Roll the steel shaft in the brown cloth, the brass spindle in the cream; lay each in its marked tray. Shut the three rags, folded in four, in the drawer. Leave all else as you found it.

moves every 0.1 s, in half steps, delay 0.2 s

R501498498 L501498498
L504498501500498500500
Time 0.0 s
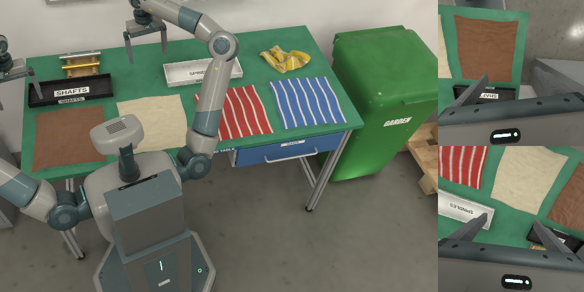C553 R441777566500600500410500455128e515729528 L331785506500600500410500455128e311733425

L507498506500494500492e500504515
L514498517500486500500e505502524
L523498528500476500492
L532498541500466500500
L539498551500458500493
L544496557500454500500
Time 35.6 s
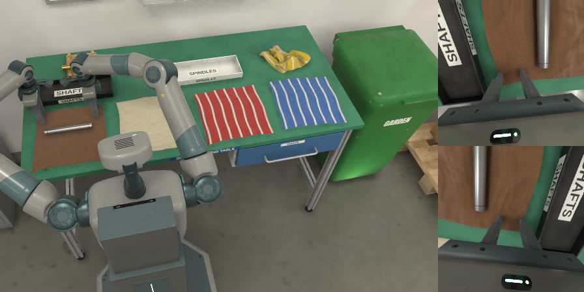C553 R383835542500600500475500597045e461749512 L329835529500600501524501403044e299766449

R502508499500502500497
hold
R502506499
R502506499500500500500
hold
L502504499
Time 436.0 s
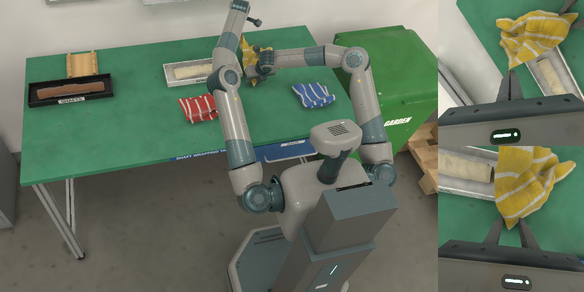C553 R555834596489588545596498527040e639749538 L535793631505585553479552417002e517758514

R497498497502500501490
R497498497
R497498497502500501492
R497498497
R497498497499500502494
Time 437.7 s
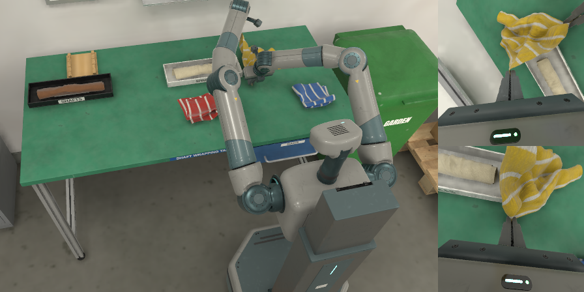C553 R553834595489588546596498528002e638749538 L534793631505585553479552417002e517757513

R542442493503478488500 L503452476501494498500
R550432492502474486500 L504444472500492500500
R554426493502472486500 L505438470502492501500
R556422494503472484500 L503436468502492501500
R554420493503470484500 L502438463500492500500
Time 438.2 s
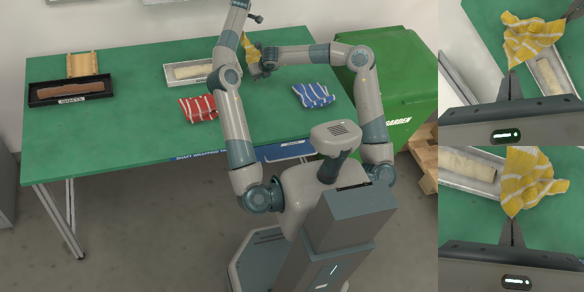C553 R559824595489588546592491539002e646743536 L535786627504585553483553417002e517753511

R552420492503468482500 L499438460498490499500
R550418492503466482500 L499440454498490499500
R548418491503464482500 L498442451498490499500
R548416493503464482500 L495444446498490499500e499462468
R545416490504464480500 L494444444496490499500
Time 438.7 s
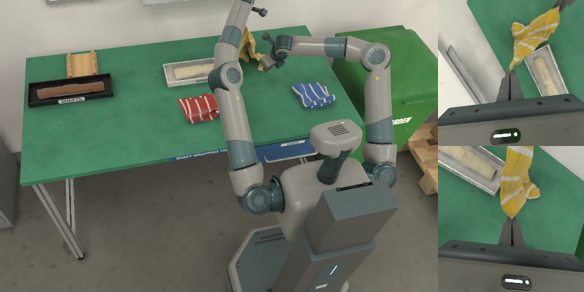C553 R568811594489588545581482555002e656739534 L535775621501585553487553416002e518747507

R544418492504464480500 L494446444496488499500
R543416490504464480500e530482484 L496448443496488499500
R542418491502462480500e527484485 L497452441496488499500
R539420488502462480500 L496458436494488498500
R535422487501462482500 L497464432494488498500
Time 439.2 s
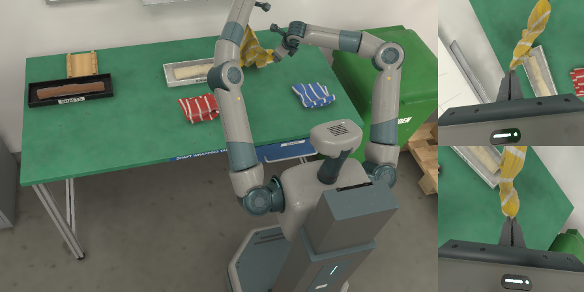C553 R577795593489589545563471573002e664736531 L534764611498586551494551414002e517739500

R533424487501462482500 L497470430492486498500
R530424484499460481500 L501474427493486496500
R530426484500460479500 L501476427493486496500
R528424483500460479500 L499478425493486496500
R528426483500460479500 L501478425492486498500
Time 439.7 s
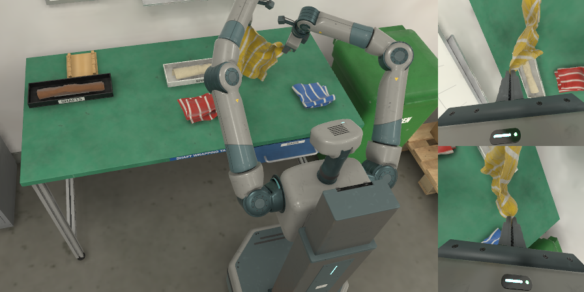C553 R584780590489590542538464585002e669733528 L533758599495588548502548412002e514733492

R526426483501460482500 L502480423490486497500
R525430480501460482500 L504482422490486497500
R521430479501460482500 L506486423491486495500e491478458
R519432478499462481500 L509490421491484495500
R515436477499464483500 L509492426491486495500
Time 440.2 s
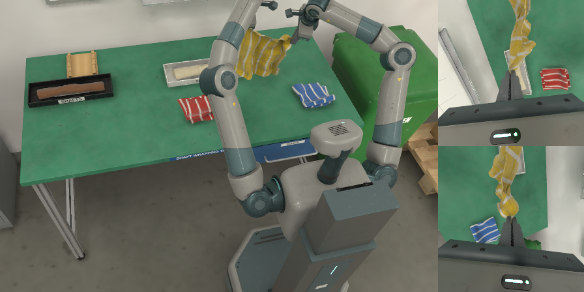C553 R589766588490591540508461592002e669731526 L533754585493590543511544411002e511727483

R512444481500468485500 L509494434491488495500
R509458484500476487500 L507494448492490498500
R507470490500482492500 L506496464
R504482493 L505496476
L503498488498498499500
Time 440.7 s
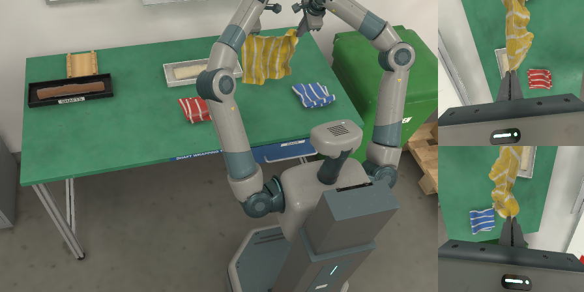C553 R592754584491592537483462591002e666729523 L535752572491592538520539410002e509723475

L502498494
hold
hold
hold
hold
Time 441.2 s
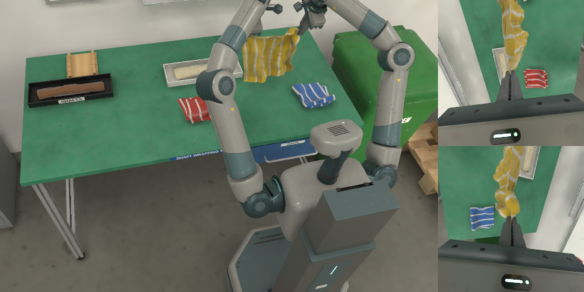C553 R593752583491593536478462590002e665728523 L535752569491593536522537410002e508723473

L502498499
hold
hold
L503498497
hold
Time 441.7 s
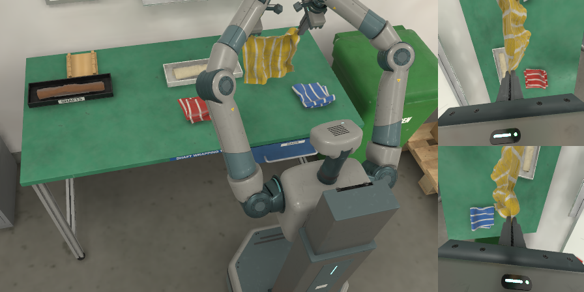C553 R592752583491593536478462590002e665728523 L535752569491593536522537410002e509723474

hold
hold
hold
hold
hold
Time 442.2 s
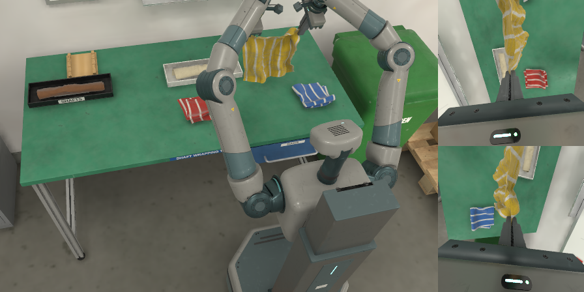C553 R592752583491593536478462590002e665728523 L536752569491593536522537410002e509723474

hold
hold
hold
hold
hold
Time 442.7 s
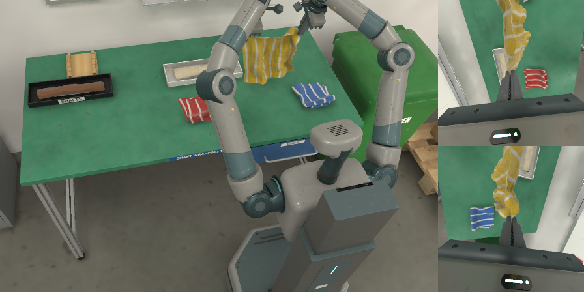C553 R592752583491593536478462590002e665728523 L536752569491593536522537410002e509723474

hold
R499500504 L499500504502498501500
R497504512e491502504 L497504512
R493510525504500501500 L490510526
R489514538 L484514539504500499500
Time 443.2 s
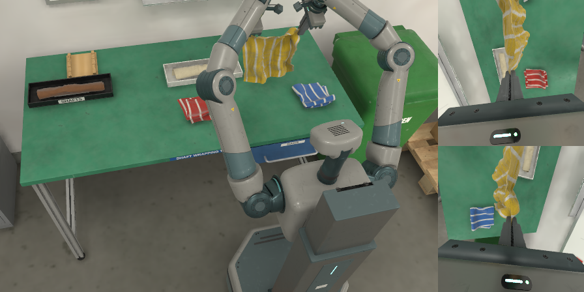C553 R592752584491593536478462590002e665729523 L535752569491593536522537410002e509723474

R484518554506500500500 L478520552506500500500
R481522563508498500500 L476522560508500502500
R478524567 L473526565508500502500
R480530567508500502500 L475528565508500502500
R483536559508500502500 L479536558
